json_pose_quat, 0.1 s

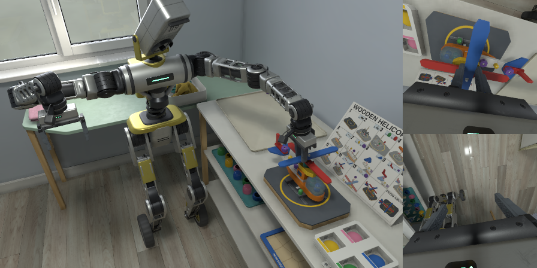R 330 -399 339, 0 0 -100, 0 -100 0, 110. L 613 358 198, 1 18 -98, -100 8 0, 25. Base. Camera 1280 -310 917, -76 32 -57, 41 91 -4
{"right": {"position": [0.330, -0.399, 0.339], "rotation": [0.000, -1.000, 0.000, 0.000], "gripper": 0.110}, "left": {"position": [0.613, 0.358, 0.198], "rotation": [0.065, -0.674, 0.734, 0.061], "gripper": 0.025}, "base": [0.000, 0.000, 0.000]}

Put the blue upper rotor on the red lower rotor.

{"left": {"position": [0.613, 0.357, 0.197], "rotation": [0.064, -0.674, 0.733, 0.062], "gripper": 0.000}}
